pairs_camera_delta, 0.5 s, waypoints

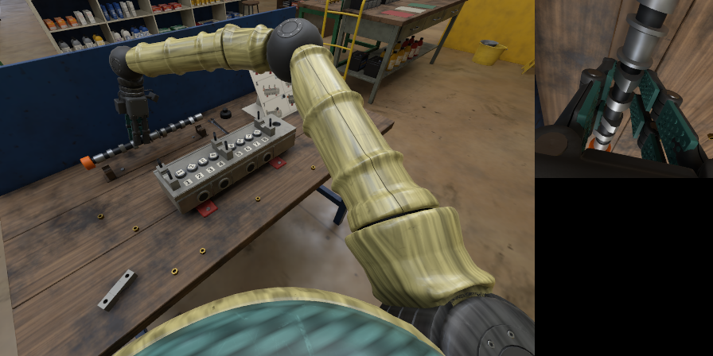R -436 -140 768, -20 78 59, 68 54 -49, 28. Base. Camera 570, 0 -68 -73

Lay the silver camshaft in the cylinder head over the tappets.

position x=+164 y=-22 z=-123 rotation rx=-0.1 ry=+0.6 rz=-0.5 grip=-10 | base forward=+0 left=+0 turn_left=+0.0
